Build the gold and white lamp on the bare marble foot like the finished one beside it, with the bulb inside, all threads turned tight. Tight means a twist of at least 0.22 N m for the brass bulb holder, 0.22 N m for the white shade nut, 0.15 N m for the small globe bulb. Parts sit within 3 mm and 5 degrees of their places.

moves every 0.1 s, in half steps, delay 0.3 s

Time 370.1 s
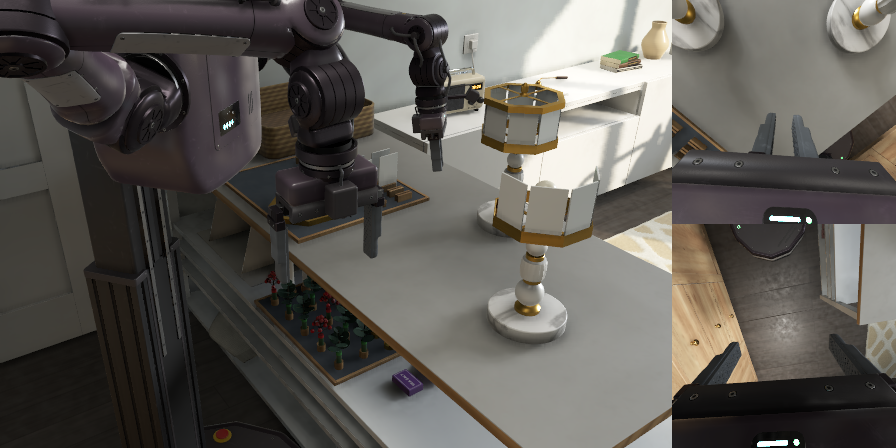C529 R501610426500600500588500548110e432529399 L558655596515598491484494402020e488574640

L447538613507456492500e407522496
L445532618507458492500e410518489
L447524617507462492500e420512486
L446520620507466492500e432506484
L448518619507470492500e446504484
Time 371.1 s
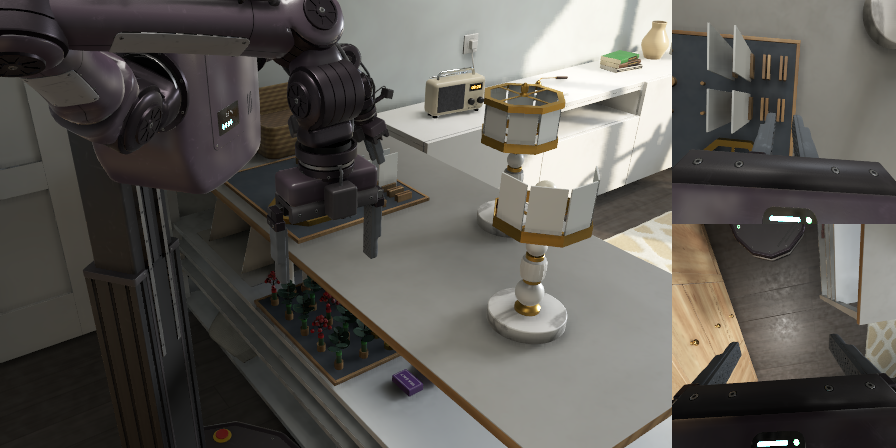C529 R501610425500600500588500548110e432529399 L528676662528594518556500417020e440584639

L488508525
L495502507
hold
hold
hold
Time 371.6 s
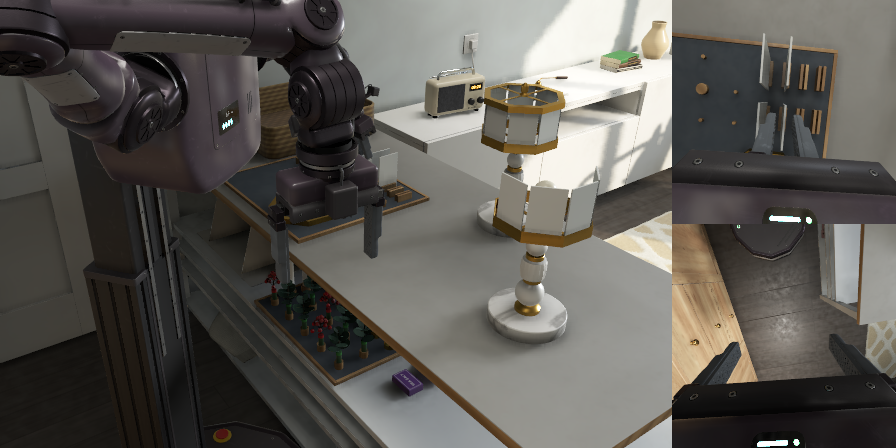C529 R501610426500600500588500548110e432529399 L522679677528594519557500418020e439584638

hold
L498498496
L497498495
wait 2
L497500499
L497514499
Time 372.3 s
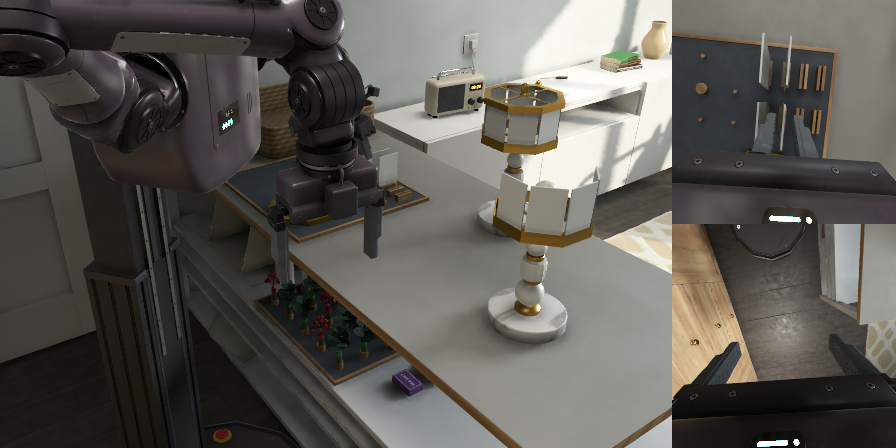C529 R501610425500600500588500548110e432529399 L522680676528594519557500418020e438584638

L499532498
L499548498e514520501
L499556498e516526500
L499544498e513520500
L497524499
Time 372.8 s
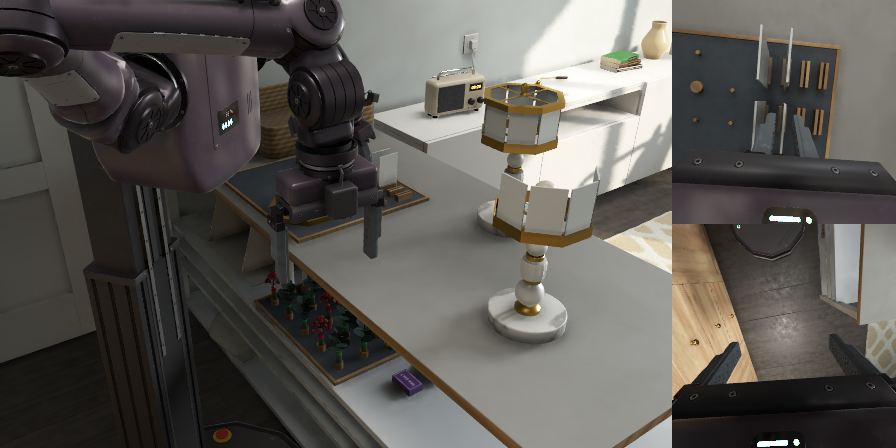C529 R501610425500600500588500548110e432529399 L522685676528594519557500418020e440585638

L497510499
L497500499500500500480
hold
L497498499
hold
